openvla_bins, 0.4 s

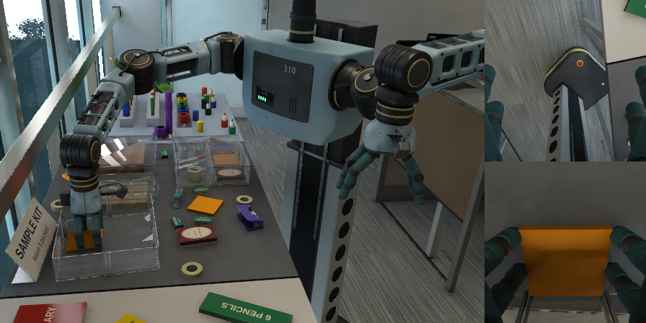R -352 175 1077, -4 90 42, 24 42 -87, 71, tips 19 -43 131, 19 44 131, -19 44 131, -19 -43 131. L 246 51 829, -4 91 42, -100 -7 5, 112, tips 19 66 131, 19 -66 131, -19 -66 131, -19 66 131. Base. Camera 1451, 4 -91 -42

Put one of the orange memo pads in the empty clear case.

128 129 128 128 128 128 150 128 121 128 128 140 128 128 140 128 128 118 128 128 128 128 128 128 128 255 128 128 128 128 128 128 128 128 128 128 128 128 128 128 128
